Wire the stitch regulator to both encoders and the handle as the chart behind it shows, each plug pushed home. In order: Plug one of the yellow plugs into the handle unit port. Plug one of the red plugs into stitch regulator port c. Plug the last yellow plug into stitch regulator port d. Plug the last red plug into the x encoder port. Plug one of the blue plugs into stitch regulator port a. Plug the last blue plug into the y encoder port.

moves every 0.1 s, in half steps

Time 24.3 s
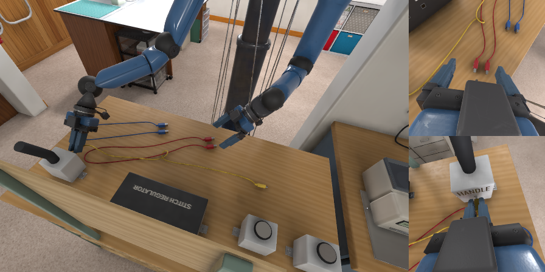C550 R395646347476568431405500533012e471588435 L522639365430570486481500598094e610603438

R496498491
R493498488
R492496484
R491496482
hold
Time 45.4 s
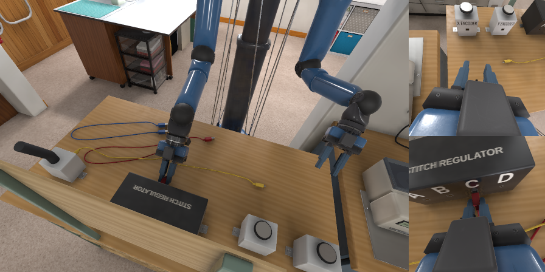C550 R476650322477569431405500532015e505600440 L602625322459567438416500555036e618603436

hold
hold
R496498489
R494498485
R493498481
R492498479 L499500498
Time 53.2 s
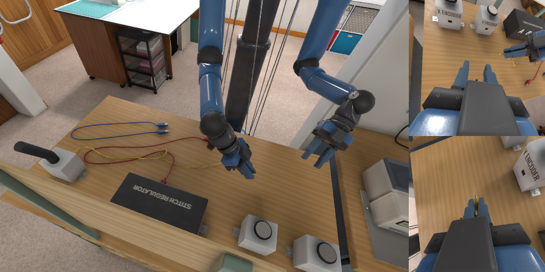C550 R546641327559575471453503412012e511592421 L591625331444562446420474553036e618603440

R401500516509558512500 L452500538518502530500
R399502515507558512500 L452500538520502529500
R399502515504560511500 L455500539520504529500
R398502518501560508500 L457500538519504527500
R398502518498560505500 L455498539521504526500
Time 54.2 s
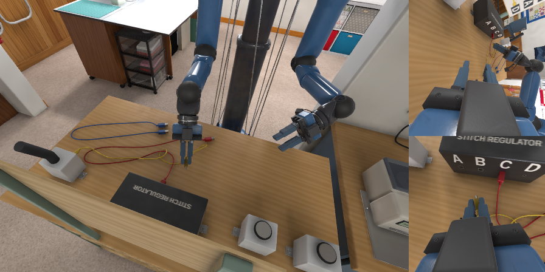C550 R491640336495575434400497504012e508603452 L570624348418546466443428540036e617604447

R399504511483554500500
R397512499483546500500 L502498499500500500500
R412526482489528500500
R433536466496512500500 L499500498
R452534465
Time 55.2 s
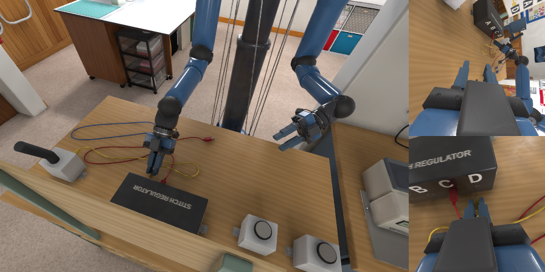C550 R465649329477568431405500532012e504601445 L570624347418546466443428541036e617604447

hold
hold
hold
R494492496
R487486494
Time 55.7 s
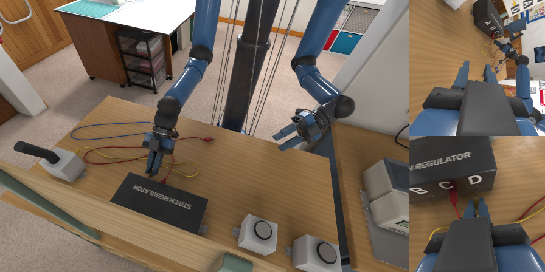C550 R464648328477569431405500532012e504601445 L570624347418546466443428540036e617604447

R486486492
R490490491
R491494488
R494498490
R496500489
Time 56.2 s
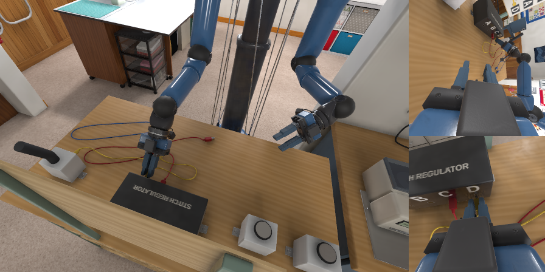C550 R461646326477569431405500532012e502600442 L570624347418546466443428540036e617604447

R498500488
R497498486
R494498485
hold
hold
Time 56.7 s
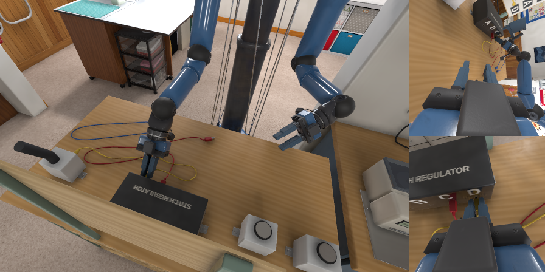C550 R461646324477569432405500532012e501599439 L570624348418546466443428541036e617604447

hold
R495498487
R493498481
R492498479
R491498478
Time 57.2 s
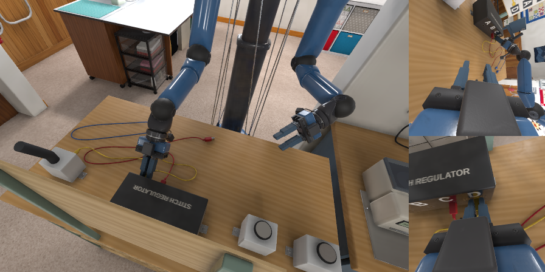C550 R461646323477570432405500532012e501599438 L570624348418546466443428541036e617604447

hold
R493496481
hold
hold
R496498489
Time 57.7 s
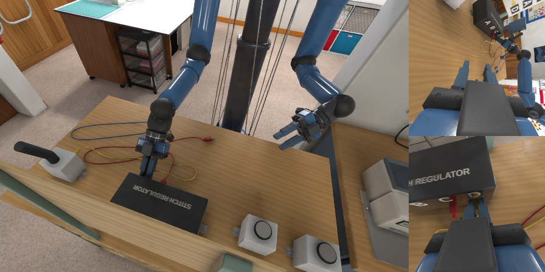C550 R461646323477570432405500532012e501598437 L570624348418546466443428541036e617604447

R496498495
R499498498
R500498500
R500498500
hold
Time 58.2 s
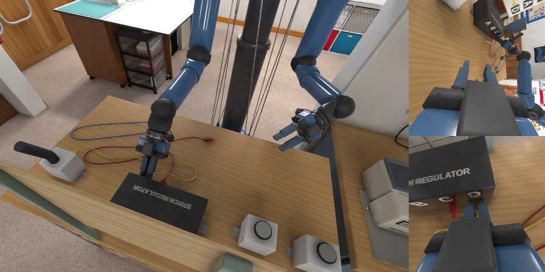C550 R461646323477569431405500532012e501599438 L570624347418546466443428540036e617604447

hold
hold
R500498500500500500524
hold
hold
hold
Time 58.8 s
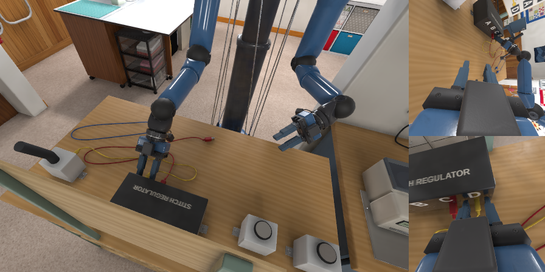C550 R461646323477569431405500532036e501599438 L570624347418546466443428540036e617604447

hold
hold
R504492509
R507476525
R517456545501498504500
R529436564504494509500
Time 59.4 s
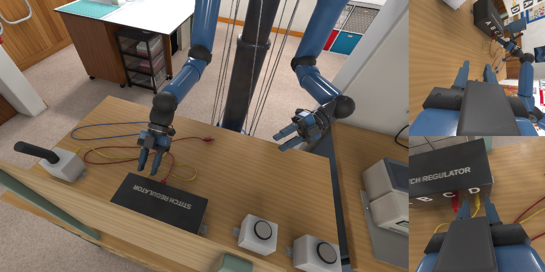C550 R462641328476569431405499531036e503601444 L570624347418546466443428540036e617604447

R539444569510488520500
R545472556519480533500
R547496540527474543500
R547508533528470545500
R546512532530470544500
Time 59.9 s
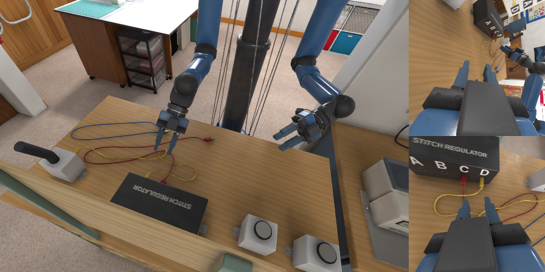C550 R474634343467572439407465509036e509603456 L570624347418546466443428540036e617604447

R544510532531470542500
R544508532532470539500
R545508534534470538500
R545508534536470538500
R545508534536470538500
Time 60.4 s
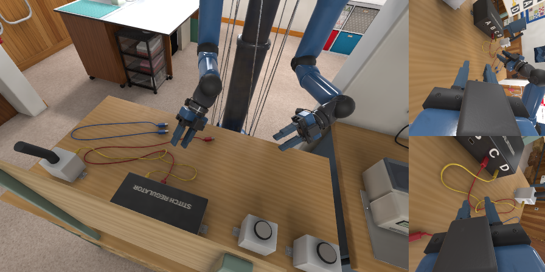C550 R487637352455574450430436468036e511603460 L570624347418546466443428541036e617604447

R546508531537470535500
R546510532540470532500
R544508532542470531500
R545508534541470529500
R545508534540470527500
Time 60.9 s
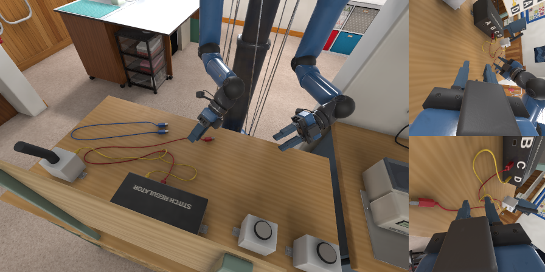C550 R499639361444574464466439428036e513603459 L570624347418546466443428540036e617604447

R545508534542470527500
R545508534546470525500
R546508532548470524500
R546508532547472523500
R545506534546472521500
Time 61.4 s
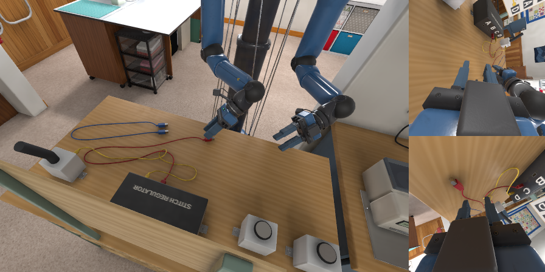C550 R512641370434572478502472404036e516603455 L570624347418546466443428540036e617604447

R542506531542474516500
R533506524535480512500
R521502516524488508500
hold
hold
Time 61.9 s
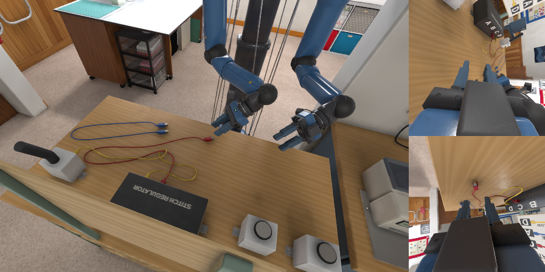C550 R520642376429570486519500402036e519602452 L570624347418546466443428540036e617604447

hold
R500500500
hold
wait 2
R495524498
R490548495
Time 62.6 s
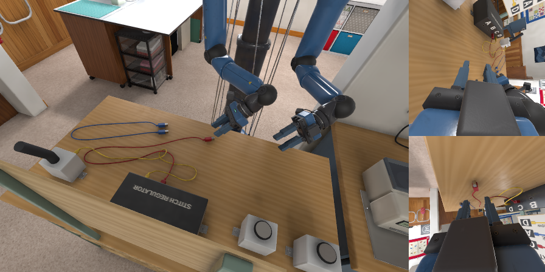C550 R519644376430570486519500402036e519602452 L570624347418546466443428540036e617604447

R488548496
R489536498
R491528499
R493520498
hold
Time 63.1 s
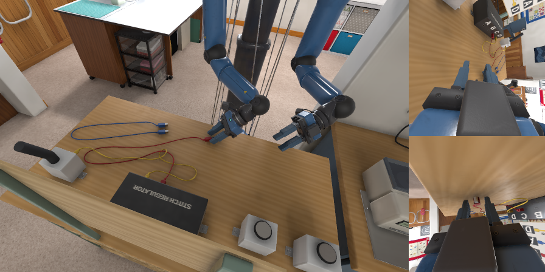C550 R516654375430570487519500402036e519602452 L570624347418546466443428540036e617604447

R500502500
hold
hold
R500498500501500502464
hold
hold
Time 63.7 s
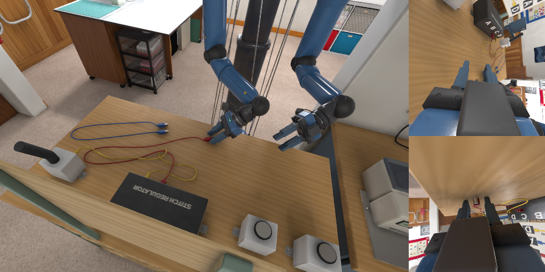C550 R516654375429569487519500402029e519602452 L570624347418546466443428540036e617604447

hold
hold
hold
R500496500
R500470500499502496500
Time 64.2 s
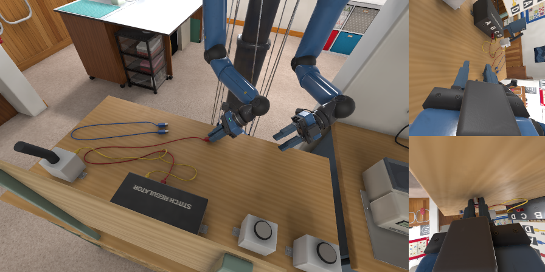C550 R516653375429569487519500402013e519602452 L570624347418546466443428540036e617604447

R503444497497506493500 L499500498
R515452488492520479500
R526476477487532466500
R532488473487538460500
R534492472489542459500 L500500500
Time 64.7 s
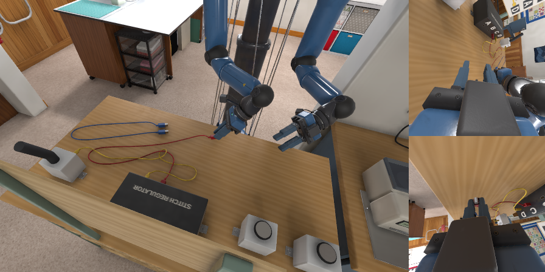C550 R522644370448585495492489401013e520601447 L570624347418546466443428540036e617604447

R532492473492544458500
R532490473495544459500
R533490474496544461500
R535490474500546461500
R535488474503546464500
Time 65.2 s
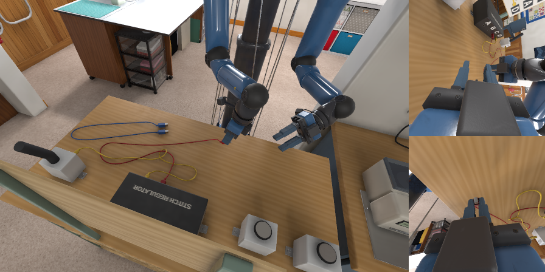C550 R531642362483598507448498415013e520598435 L570624347418546466443428540036e617604447

R534486472506546466500
R534486472510546464500
R532486473512548465500
R533486474518548468500
R533484474520546469500
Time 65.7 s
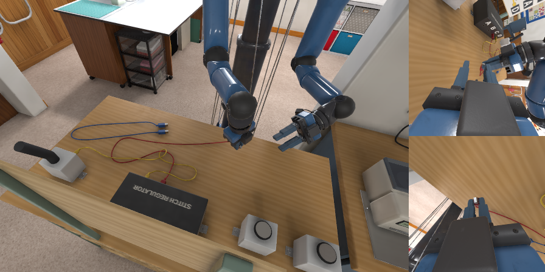C550 R541638355521596519420528447013e518593423 L570624347418546466443428540036e617604447

R534482472522544468500
R534482472525544469500
R532482473527544470500
R532482473532542471500
R532480473534540472500
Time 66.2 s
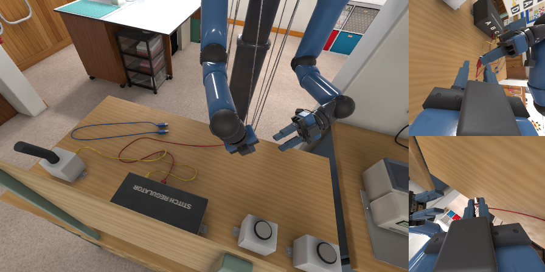C550 R550634347555579527419559493013e514586412 L570624347418546466443428540036e617604447

R532478471537536473500
R532480471539534472500
R530480471539532474500
R523482476534526478500
R517486483526520484500
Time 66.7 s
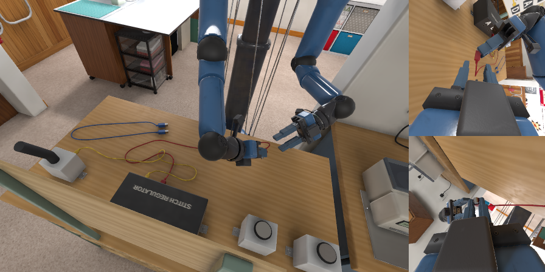C550 R558628340579553531439570537013e511574399 L570624347418546466443428540036e617604447

R510492492
R502496499504504499500
hold
R501500502
hold
hold
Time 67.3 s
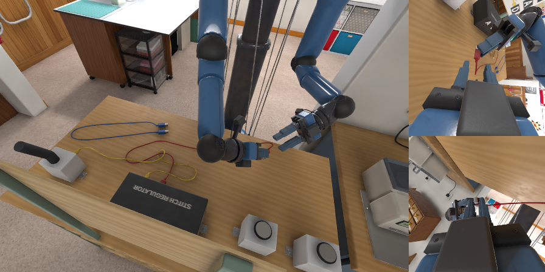C550 R559628339581550530442570542013e511572397 L570624347418546466443428540036e617604447

hold
hold
hold
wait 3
L480510493500502500500
L461520487
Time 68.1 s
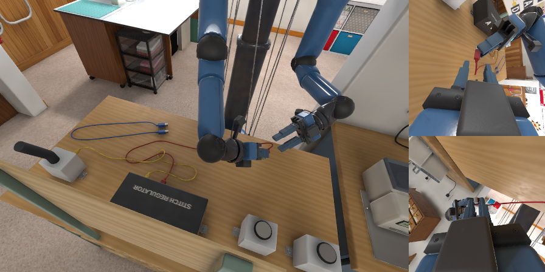C550 R559628339581550530442570542013e511572397 L568625347418546467443428541036e617604446

L458522486
L467516487503500501500
L475512490
L483510496500500500500
L493504498
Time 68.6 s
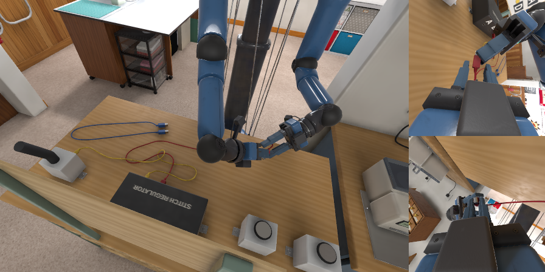C550 R559628339581550530442570542013e511572397 L560630343417546468444428540036e617603442

hold
hold
L500500500
hold
L500500500500500500464
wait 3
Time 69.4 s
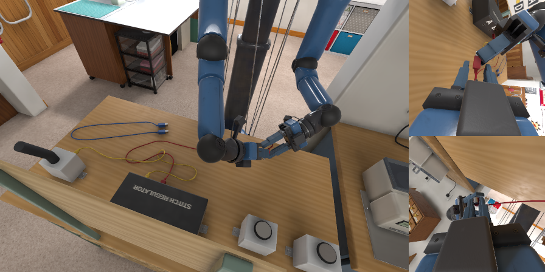C550 R559628339581550530442570542013e511572397 L560630343417546468444428540032e616603442

hold
hold
hold
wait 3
R500500500500500500523
hold
